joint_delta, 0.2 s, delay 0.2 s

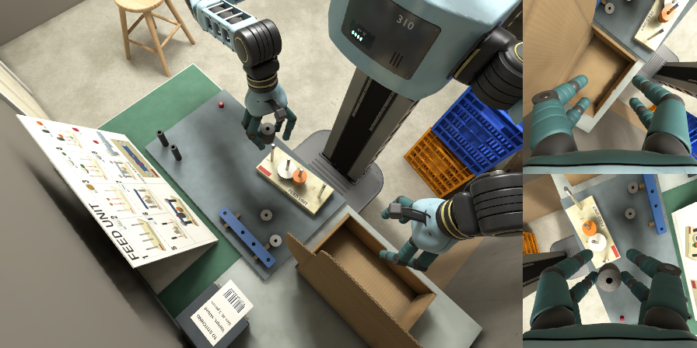R joints 64 39 -60 125 -103 92 -82, 391 -42 188, 11 32 -94, 94 -33 0, 43, tips 19 -30 131, 19 30 131, -19 22 132, -19 -24 132. L joints 95 85 -79 125 -77 89 -103, 395 291 247, 14 -20 -97, -81 -58 0, 58, tips 19 37 131, 19 -37 131, -19 -38 131, -19 38 131. Torso joints 740. Base. Camera 673 217 847, -28 -28 -92, -73 69 1

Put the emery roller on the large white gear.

R494434453479479480444501t500500500i500500500m500481493r500519493 L500500500500501500500501t500500500i500500500m500501500 B500500500
